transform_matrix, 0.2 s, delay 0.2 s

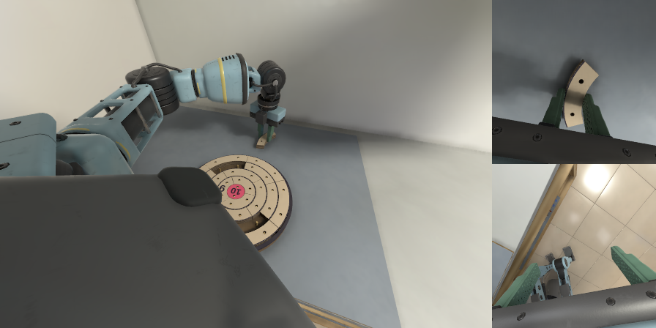R 376 -327 181, 0 0 -100, -17 -99 0, 110. L 566 411 32, 1 -1 -100, 24 -97 1, 28. Base. Head 52 47. Camera 203 63 411, 42 54 -73, 79 -62 0
right matrix: 0.986 -0.168 0.002 0.376 -0.168 -0.986 0.001 -0.327 0.002 -0.001 -1.000 0.181; gripper: 0.110
left matrix: 0.972 0.235 0.006 0.566 0.235 -0.972 -0.005 0.411 0.004 0.006 -1.000 0.032; gripper: 0.028
base: 0.000 0.000 0.000
head: 0.908 0.819

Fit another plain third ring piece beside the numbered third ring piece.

right matrix: 0.986 -0.168 0.002 0.376 -0.168 -0.986 0.001 -0.328 0.002 -0.002 -1.000 0.181
left matrix: 0.975 0.222 0.007 0.561 0.223 -0.975 -0.006 0.410 0.006 0.007 -1.000 0.077; gripper: 0.025
